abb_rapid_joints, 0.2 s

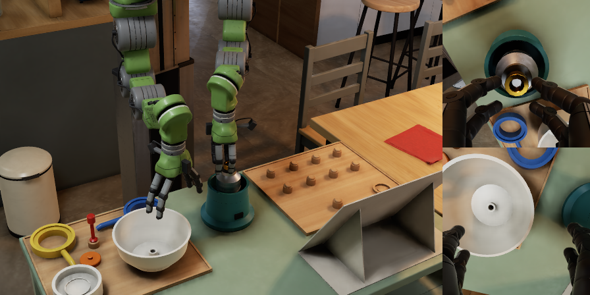R joints 23 -5 86 37 105 165 -16, 493 -369 184, 0 0 -100, -14 99 0, 126, tips 18 -74 147, 18 74 147, -18 74 147, -18 -74 147. L joints -45 20 69 24 119 149 -48, 452 -170 186, 0 0 -100, 85 -53 0, 37, tips 18 26 147, 18 -27 147, -18 -26 146, -18 26 146. Torso joints 653. Base. Camera 1540 -1131 1144, -64 56 -53, 65 76 2
T_ROB_R: MoveAbsJ [22.5,-4.5,86.2,36.9,104.8,165.1,-16.1], vmax, fine, tool0;
T_ROB_R: g_MoveTo 126.1;
T_ROB_R: Set_thumb [18.4,-73.9,146.7];
T_ROB_R: Set_index [18.4,73.7,146.7];
T_ROB_R: Set_middle [-18.4,73.7,146.7];
T_ROB_R: Set_ring [-18.4,-73.7,146.7];
T_ROB_L: MoveAbsJ [-44.6,19.6,69.0,24.4,119.3,148.9,-48.4], vmax, fine, tool0;
T_ROB_L: g_MoveTo 36.9;
T_ROB_L: Set_thumb [18.2,26.3,146.7];
T_ROB_L: Set_index [18.4,-26.6,146.7];
T_ROB_L: Set_middle [-18.4,-26.3,146.4];
T_ROB_L: Set_ring [-18.4,26.2,146.3];
Set_torso [652.7];
Set_base [0.0,0.0,0.0];

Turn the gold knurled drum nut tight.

T_ROB_R: MoveAbsJ [22.5,-4.4,87.4,35.6,104.8,165.2,-16.1], vmax, fine, tool0;
T_ROB_R: Set_ring [-18.4,-73.6,146.7];
T_ROB_L: MoveAbsJ [-44.2,22.4,66.0,25.0,118.5,149.8,-20.4], vmax, fine, tool0;
T_ROB_L: Set_thumb [18.1,26.1,146.7];
T_ROB_L: Set_index [18.4,-26.8,146.6];
T_ROB_L: Set_middle [-18.4,-26.1,146.4];
T_ROB_L: Set_ring [-18.4,26.0,146.3];
Set_torso [648.9];
Set_base [0.0,0.2,0.0];
